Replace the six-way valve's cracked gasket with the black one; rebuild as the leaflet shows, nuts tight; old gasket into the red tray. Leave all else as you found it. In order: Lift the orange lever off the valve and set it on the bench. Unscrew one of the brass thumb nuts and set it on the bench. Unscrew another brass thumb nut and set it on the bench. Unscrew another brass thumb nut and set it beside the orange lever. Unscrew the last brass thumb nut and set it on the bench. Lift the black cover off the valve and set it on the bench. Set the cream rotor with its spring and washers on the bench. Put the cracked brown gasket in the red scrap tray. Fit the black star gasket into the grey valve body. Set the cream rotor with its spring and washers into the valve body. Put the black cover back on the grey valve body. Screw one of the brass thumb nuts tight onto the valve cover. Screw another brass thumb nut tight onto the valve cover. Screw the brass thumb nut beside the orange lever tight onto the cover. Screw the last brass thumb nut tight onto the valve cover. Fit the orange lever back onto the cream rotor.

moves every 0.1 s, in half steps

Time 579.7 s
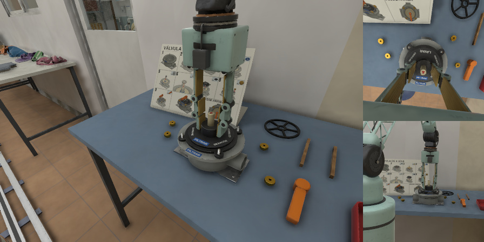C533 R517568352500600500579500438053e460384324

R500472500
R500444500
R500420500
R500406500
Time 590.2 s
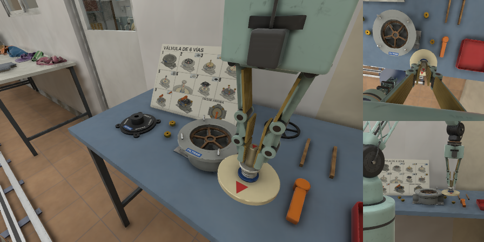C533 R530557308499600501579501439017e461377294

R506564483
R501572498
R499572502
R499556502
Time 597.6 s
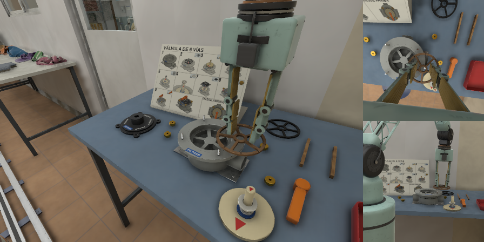C533 R537564337499600501579502438044e468386313

R578512423
R578512423
R577514425
R577514425
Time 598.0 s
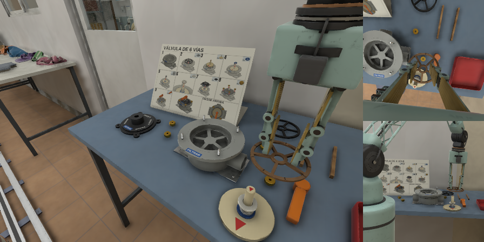C533 R554567320499600501579502438044e478393303

R575514424
R577512425
R577512425
R577512425
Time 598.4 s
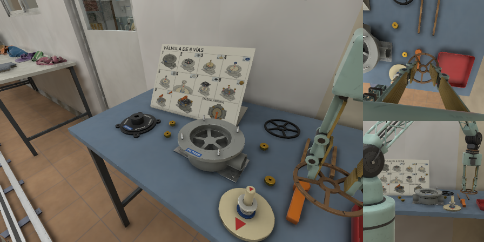C533 R571569304499600501579502438044e487401294

R577514425
R577514425
R577518425
R575524429
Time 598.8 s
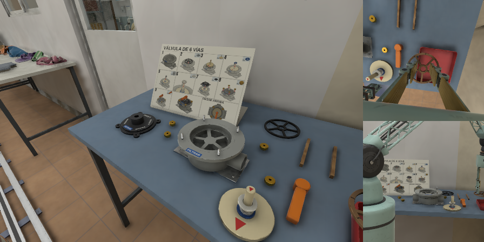C533 R588572288498600501579502438044e497411284

R563536438
R550544451
R530542473
R511534492
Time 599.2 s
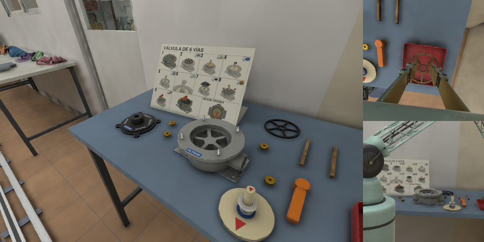C533 R597580279499600501579501438044e505422278

R502518501
R499506502
hold
hold
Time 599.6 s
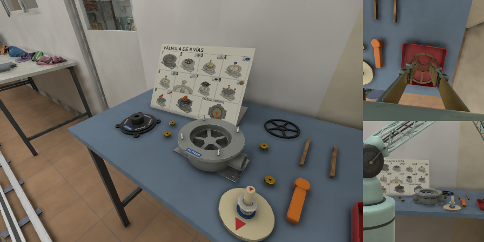C533 R597582279500600500579500438044e505423278

R500510504
R499520506
R498530504
R499534502
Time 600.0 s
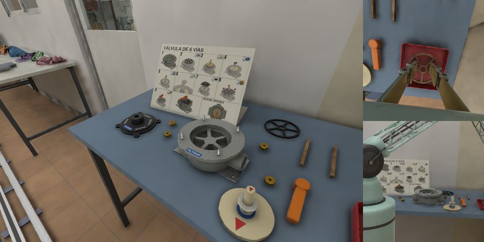C533 R597586280500600500579500438044e506425279

R500532500
R500524500
R500516500
R500514500500500500513
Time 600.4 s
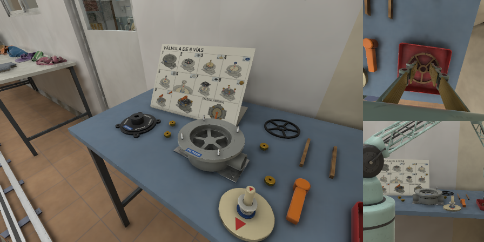C533 R597592280500600500579500438044e508428279

R500510500
hold
hold
hold
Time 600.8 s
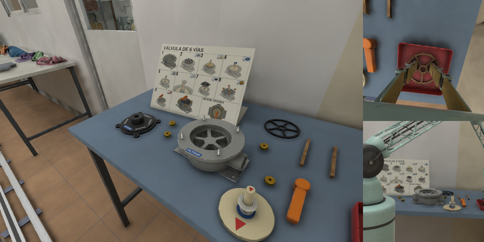C533 R597592280500600499579500438056e509429279

hold
R500488500
R499474502
R499456511
R499450524500498500500
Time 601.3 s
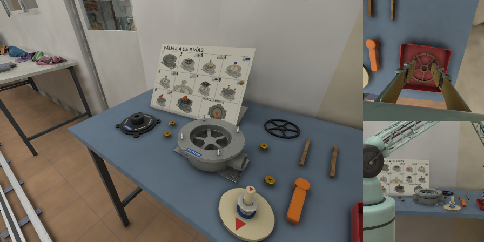C533 R597587281500600500579500438058e507426279

R497456555500494500500
R495470583499492502500
R494484603499490502500
R493492609500486500500
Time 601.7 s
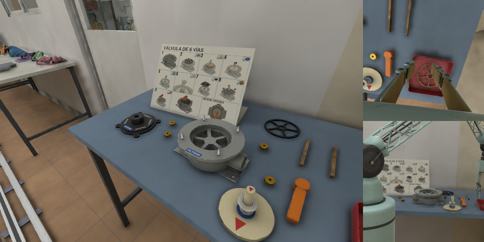C533 R596580297500600499582500443058e504421289

R491496608502486501500
R493498609502486501500
R494498607502486501500
R491500608502486501500
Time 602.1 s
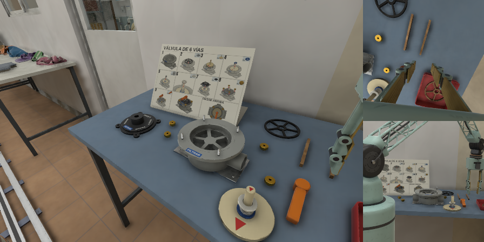C533 R594579321500600499588500452058e502422303

R491500608502486501500
R493498609502486501500
R493500609502486501500
R494500607502486501500
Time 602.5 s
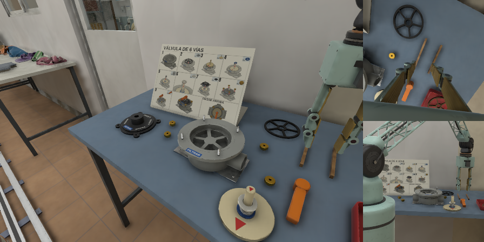C533 R592579345499600498592500462058e501426318

R491500608503486499500
R491498608503486499500
R493500609503486499500
R494506607502488501500
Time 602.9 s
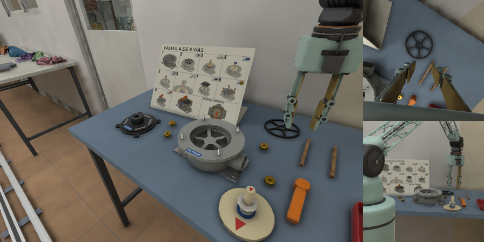C533 R590579369499600498596501472058e499431332

R495514597502490501500
R494522582503492499500
R495528554
R499524524503498499500
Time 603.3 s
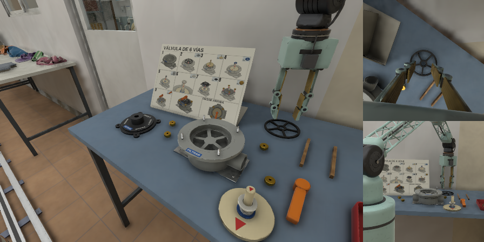C533 R589582386499600498597501478058e498439342

R501516507
hold
R501498498503500499500
R501500498
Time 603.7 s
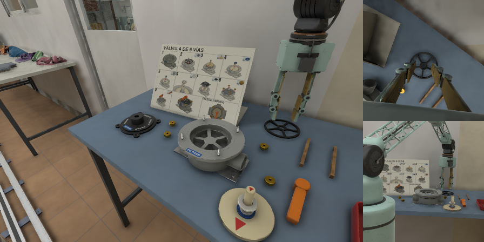C533 R589584387499600499598501478058e499440343

hold
hold
R500512500501500498500
R502524501502500496500
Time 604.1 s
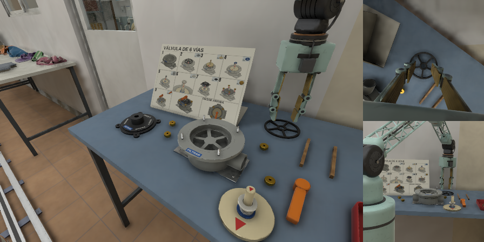C533 R589585387499600499598501478058e499440342

R502534501
R500536500
R500528500
R500518500
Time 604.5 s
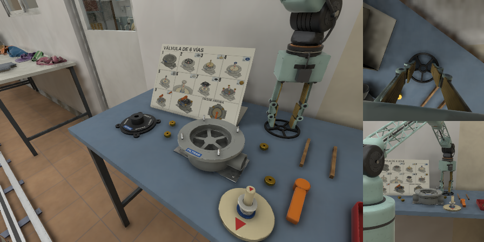C533 R589593387500600500598500478058e500443343

hold
hold
hold
R500500500500500500484
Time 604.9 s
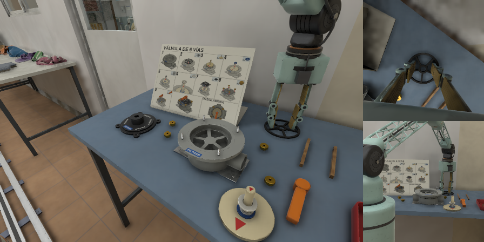C533 R589593387500600500598500478058e500444343

hold
hold
hold
hold
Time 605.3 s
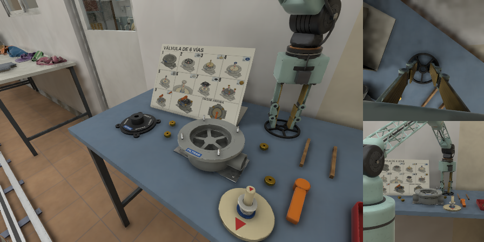C533 R589593387500600500598500478046e500444343

hold
R500500500500500500494
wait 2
R500492500
R500484500
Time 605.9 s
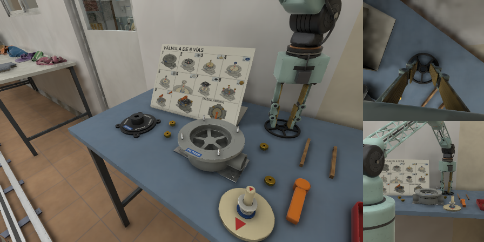C533 R589592387500600500598500478046e500443343

R500466500
R500450500
R498434499
R495426497
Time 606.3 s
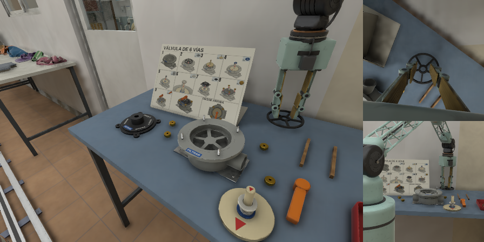C533 R589580387501600500598499478046e497437342

R476434490499502502500
R454444481499506502500
R431458469499510502500
R413468460499514502500
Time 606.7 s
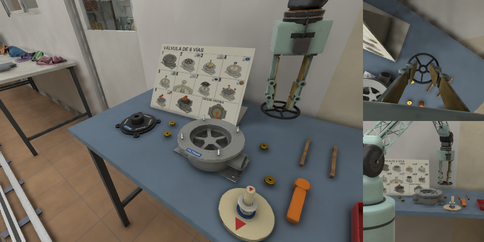C533 R577569382502600501596498473046e490421338

R406478456500518504500
R403480457499520506500
R405484458497520505500
R403484457497518505500
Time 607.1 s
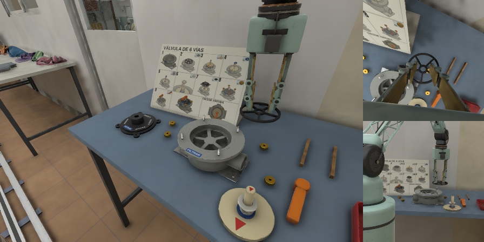C533 R556565372503600501591498459046e478403332

R405484458497518505500
R406484456497520505500
R406484456497520505500
R406488456499518506500
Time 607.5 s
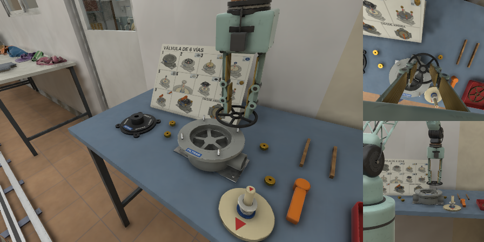C533 R536562362502600501584498446046e466390327

R407496459499516506500
R415508460497514505500
R439524471497510505500
R465538484498506504500
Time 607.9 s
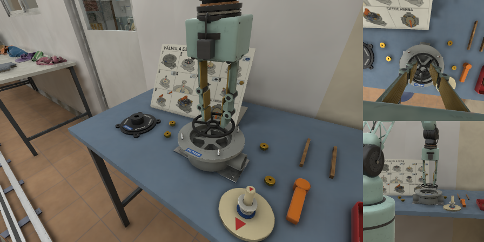C533 R520565355502600501579499439046e458383324

R488540494
R496532498
R500516500
hold
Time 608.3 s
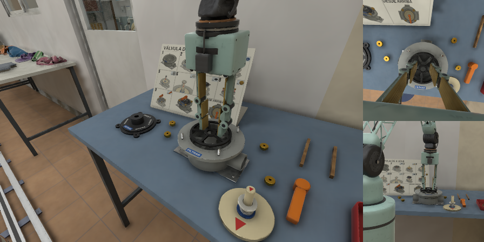C533 R519571355500600500579500438046e462386326

hold
hold
hold
R500504500
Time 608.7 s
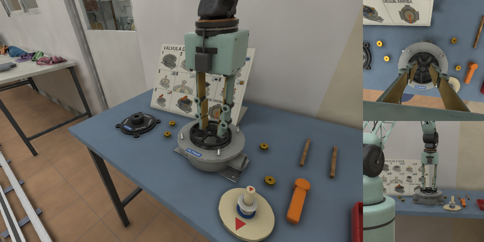C533 R519570355500600500579500438046e462386326

R502508501
R502514501
R500518500
R500520500
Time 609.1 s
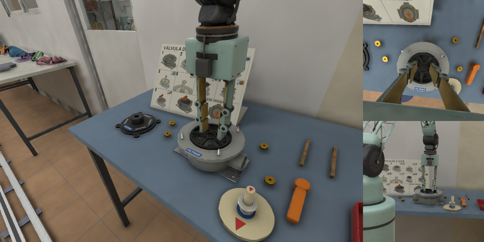C533 R519574355500600500579500438046e464388327

R500518500
R500514500
R500510500
R500506500
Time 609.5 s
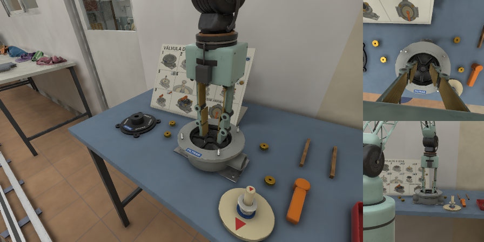C533 R519577355500600500579500438046e466390327

R500504500
hold
hold
R500502500500500500512
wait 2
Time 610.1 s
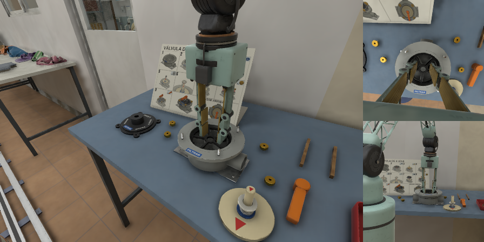C533 R519577355500600500579500438050e466390328

hold
hold
hold
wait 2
R500488500
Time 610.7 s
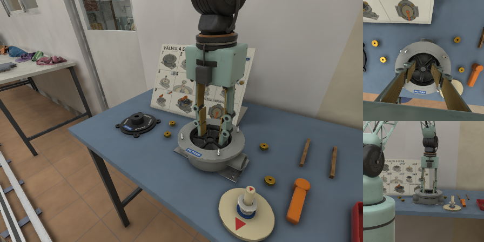C533 R519577355500600500579500438058e466390328

R500474500500500500482
R501458498
R502448492
R507448470
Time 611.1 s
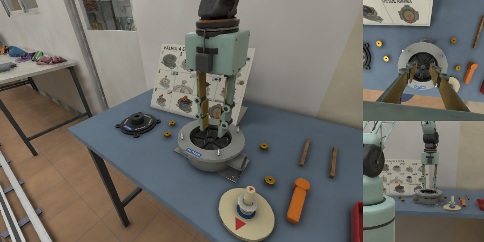C533 R519569354500600500579500438040e461385325

R512458446
R520476422
R523486408
R525492400
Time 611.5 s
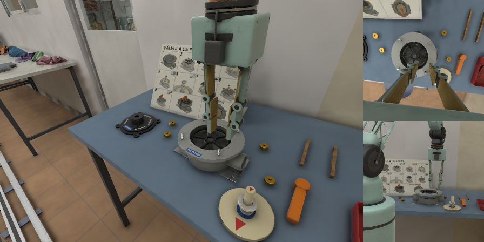C533 R523562338500600501579500438040e460380313

R525496400
R525502398
R524506402
R521514412
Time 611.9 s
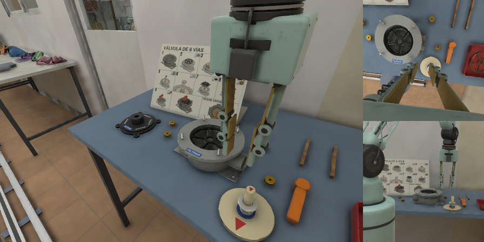C533 R528562317500600502579501438040e464380300

R516522425
R510528454
R504524479
R502514496
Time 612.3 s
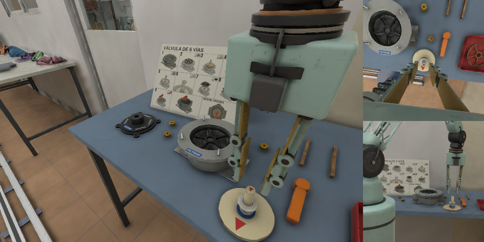C533 R531567306500600501579501438040e469383294

hold
R500500500
hold
R500502500
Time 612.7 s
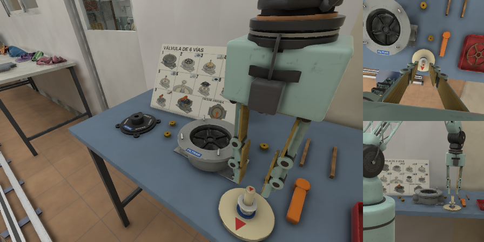C533 R531568305500600500579500438040e469383295

R500508500
R500518500
R500530500
R500536500500498500500
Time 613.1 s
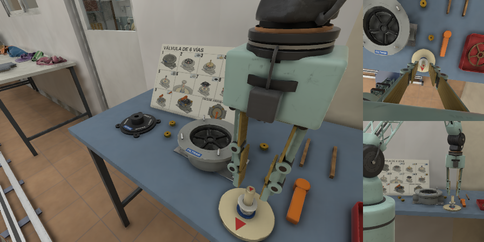C533 R531571305500600500579500438040e471385295

R500540500
R500538500
R500530500
R500520500
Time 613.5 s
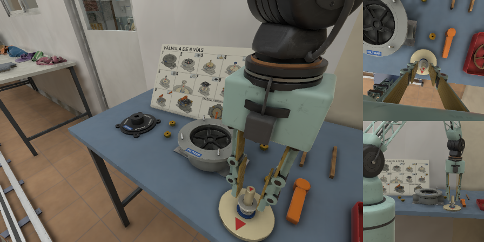C533 R531579305500600500579500439040e477390296

R500510500
hold
hold
R500498500500500500469
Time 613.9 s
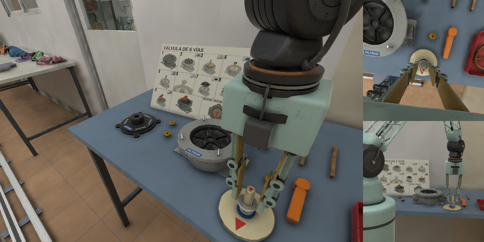C533 R531581305500600500579500439040e478391296

hold
hold
hold
hold
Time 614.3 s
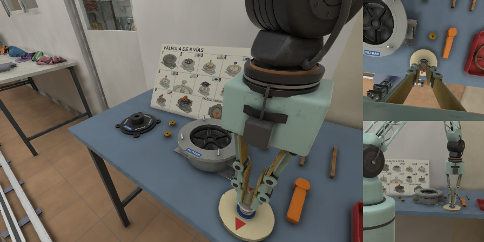C533 R531581305500600500579500439017e478391296

hold
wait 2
R500490500
R500474500
R500448500
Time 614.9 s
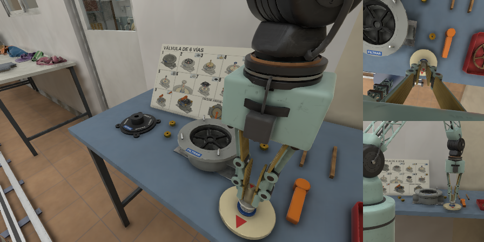C533 R531577305500600500579500439017e476390296

R500426500
R500412500
R500410500
R497420505
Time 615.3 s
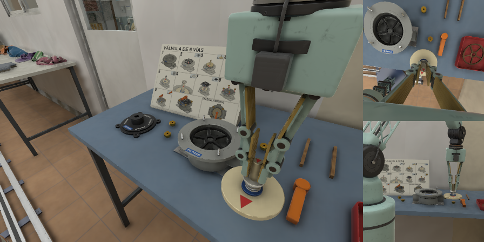C533 R531558305500600500579500439017e464379294

R495436513
R491454540
R482468565
R477482585
